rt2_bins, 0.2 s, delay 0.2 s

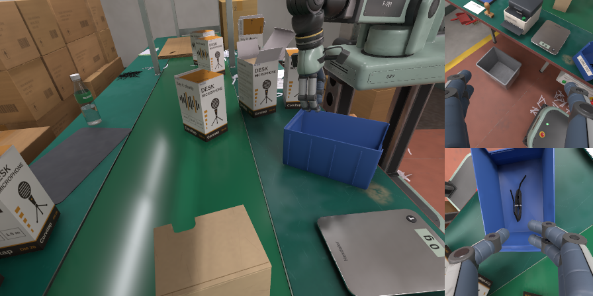R 275 -483 937, 1 22 -98, 76 -64 -14, 26, tips 0 -22 145, 12 21 147, -12 21 147. L 549 -16 1042, 35 -58 -74, -84 -54 2, 126, tips 0 75 145, 12 -74 147, -12 -74 147. Camera 848 -739 1210, -83 0 -56, 5 100 -8

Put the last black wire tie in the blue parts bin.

0 131 94 129 106 120 111 203 128 128 128 128 128 128 128 128 128 128 128 128 128 128 128 0 128 128 128 128 128 128 128 128 128
